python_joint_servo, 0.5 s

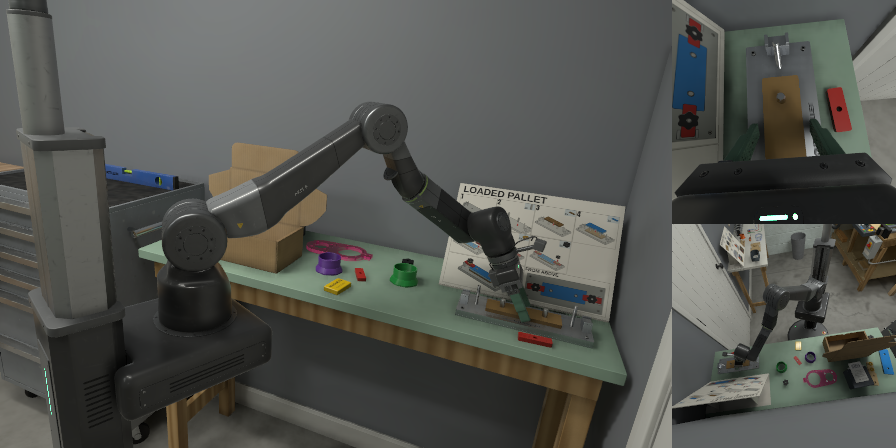R joints 23 66 57 -33 38 -114, 701 -410 892, 20 -46 -87, -91 -41 0, 72. Torso joints 499. Base. Camera -312 -787 1382, 66 69 -30, 73 -68 7
arm.servo_j([0.396, 1.158, 0.997, -0.582, 0.672, -1.987])
arm.gripper.move(0.072)
torso.move(0.499)
base.move(0.000, 0.000, 0.000)

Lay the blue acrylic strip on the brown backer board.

arm.servo_j([0.391, 1.111, 0.996, -0.543, 0.716, -2.018])
arm.gripper.move(0.075)
